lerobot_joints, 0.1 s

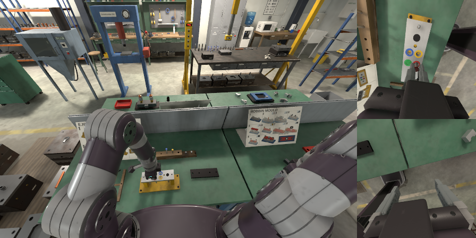R joints 60 14 21 105 0 40 -60, 239 -500 258, 0 0 -100, 0 -100 0, 94. L joints -13 10 39 119 1 12 -74, 316 125 155, 0 0 -100, -100 -7 0, 12. Torso joints 829. Base. Camera 24 -3 860, 72 -1 -69, -2 -100 0
{"right_j1.pos": 60.1, "right_j2.pos": 13.9, "right_j3.pos": 20.8, "right_j4.pos": 105.3, "right_j5.pos": 0.0, "right_j6.pos": 40.0, "right_j7.pos": -60.1, "right_grip.pos": 100, "left_j1.pos": -13.5, "left_j2.pos": 10.1, "left_j3.pos": 39.2, "left_j4.pos": 118.7, "left_j5.pos": 1.3, "left_j6.pos": 11.6, "left_j7.pos": -73.8, "left_grip.pos": 12, "t1.pos": 829.1, "forward.pos": 0.0, "left.pos": 0.0, "turn_left.pos": 0.0}

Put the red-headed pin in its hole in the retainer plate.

{"right_j1.pos": 60.1, "right_j2.pos": 13.9, "right_j3.pos": 20.8, "right_j4.pos": 105.3, "right_j5.pos": 0.0, "right_j6.pos": 40.0, "right_j7.pos": -60.1, "right_grip.pos": 100, "left_j1.pos": -13.5, "left_j2.pos": 12.6, "left_j3.pos": 41.0, "left_j4.pos": 117.3, "left_j5.pos": 1.3, "left_j6.pos": 8.6, "left_j7.pos": -73.9, "left_grip.pos": 0, "t1.pos": 829.1, "forward.pos": 0.0, "left.pos": 0.0, "turn_left.pos": 0.0}
